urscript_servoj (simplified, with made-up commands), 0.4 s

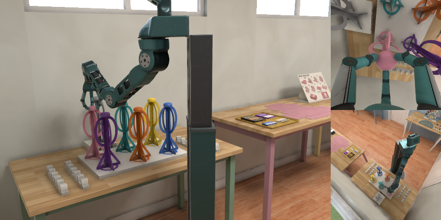R joints 42 48 84 -21 -97 -155, 464 -402 1051, 0 0 -100, -24 97 0, 46, tips 0 -30 151, 27 16 152, -27 16 152. Torso joints 702. Base. Camera 26 1343 1416, 1 -98 -22, -100 0 -2
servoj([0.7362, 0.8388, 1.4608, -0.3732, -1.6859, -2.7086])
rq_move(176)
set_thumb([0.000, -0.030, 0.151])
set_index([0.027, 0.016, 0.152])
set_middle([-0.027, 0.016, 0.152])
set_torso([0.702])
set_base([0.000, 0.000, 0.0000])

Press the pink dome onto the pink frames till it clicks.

servoj([0.7356, 0.8205, 1.4359, -0.3722, -1.6482, -2.6932])
rq_move(203)
set_thumb([0.000, -0.006, 0.140])
set_index([-0.006, -0.001, 0.133])
set_middle([0.006, -0.001, 0.133])
set_base([0.000, 0.000, 0.0001])
